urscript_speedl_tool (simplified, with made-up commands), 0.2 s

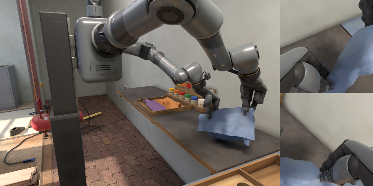R 406 226 628, -5 100 -2, 87 6 49, 0, tips 15 40 125, 24 54 125, 6 53 126, -14 43 56. L 318 299 737, -10 91 -40, -90 -26 -36, 0, tips 17 -38 124, 24 -51 125, 6 -49 125, -14 -43 56. Base. Camera 1218, 0 25 97, 100 1 0

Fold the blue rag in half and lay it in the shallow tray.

right: speedl(in_tool([0.031, -0.025, -0.033, 0.12, 0.01, -0.02]), a=5)
right: rq_move(255)
right: set_thumb([0.000, 0.000, 0.000])
right: set_index([0.000, 0.000, 0.000])
right: set_middle([0.000, 0.000, 0.000])
right: set_ring([0.000, 0.000, 0.000])
left: speedl(in_tool([-0.024, 0.015, -0.101, 0.09, -0.28, 0.15]), a=5)
left: rq_move(255)
left: set_thumb([0.000, 0.000, 0.000])
left: set_index([0.000, 0.000, 0.000])
left: set_middle([0.000, 0.000, 0.000])
left: set_ring([0.000, 0.000, 0.000])
set_base([0.000, 0.000, 0.00])
